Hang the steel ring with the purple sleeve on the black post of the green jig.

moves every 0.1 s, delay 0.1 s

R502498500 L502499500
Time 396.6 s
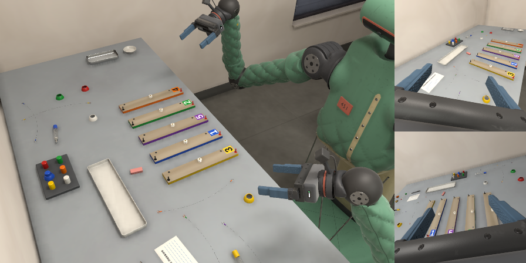C542 R491668565431535437436509576110e554762646 L540675399413531538547527584110e655758344

R501497500 L501497500
R501492500e500493500 L501492499e499495501
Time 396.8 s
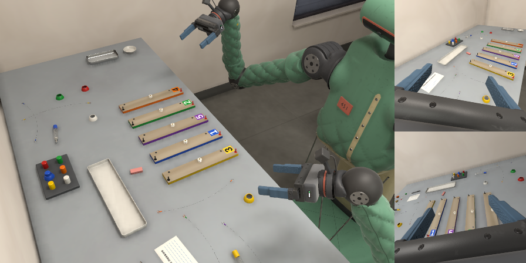C542 R491668565431535437436510576110e553762646 L540675399413531538547527584110e655758344

R501485499e500487500 L501486499e499488501
R502478500e500480500 L502479500e500482501
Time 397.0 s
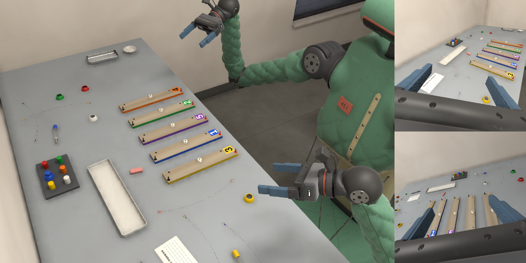C542 R491665565431535437436510576110e553759646 L540672399413531538547527584110e655755344

R502474500e499475501 L502474500e498478500
R502471500e497472502 L502471500e496475500
